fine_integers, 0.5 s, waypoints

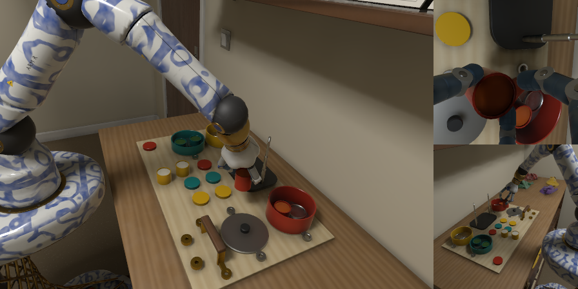R 581 -178 149, 43 27 -86, 83 -51 25, 40, tips 0 -32 146, 18 10 143, -26 18 146. Base. Camera 242 -639 589, 39 74 -54, 90 -44 5
58057,-17824,14896,-25845,-15543,-8281,4029,0,-3225,14599,1782,1042,14304,-2609,1772,14579,0,0,0

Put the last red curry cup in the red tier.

68430,-24492,14598,-28354,-12161,-9059,2549,0,-2416,14375,1829,1044,14262,-1967,777,14271,23,14,4
